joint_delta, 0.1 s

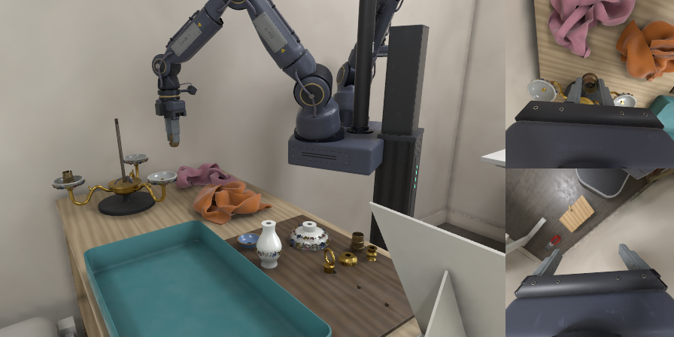R joints 49 -35 -24 119 -20 74 -9, 43 -440 346, 0 0 -100, 87 50 0, 110. L joints 18 28 -7 93 -19 52 59, 452 407 189, -1 0 -100, -95 31 1, 28. Torso joints 573. Base. Camera -373 1233 430, 51 -81 -29, -85 -53 -2

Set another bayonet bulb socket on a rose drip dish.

R500500501500500500501500 L468582492369524553570473 B500500500
